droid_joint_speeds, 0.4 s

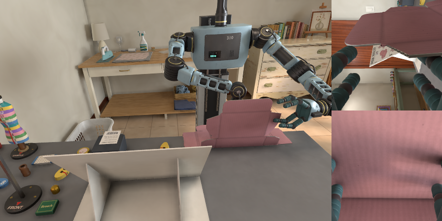R joints 76 15 -99 84 66 -73 -16, 492 -6 778, 19 -1 -98, -1 100 -1, 112, tips 18 -65 131, 19 68 130, -19 65 131, -19 -65 132. L joints 46 34 -42 58 141 -72 -94, 586 122 946, 13 -99 -2, 0 2 -100, 65, tips 18 40 131, 19 -41 131, -19 -42 131, -19 42 131. Torso joints 657. Base. Camera 1236 -294 1332, -88 -3 -47, 0 100 -6

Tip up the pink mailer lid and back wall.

[0.02, 0.06, -0.30, 0.49, -0.91, -0.05, 0.77, 0.08, 0.003, -0.002, -0.002, 0.000, -0.004, 0.002, 0.000, 0.002, -0.001, 0.000, -0.002, -0.001, -0.24, 0.26, -0.01, 0.52, 0.01, 0.03, 0.06, 0.43, 0.000, 0.000, 0.000, 0.000, 0.000, 0.000, 0.000, 0.000, 0.000, 0.000, 0.000, 0.000, 0.000, 0.000, 0.000, 0.000]
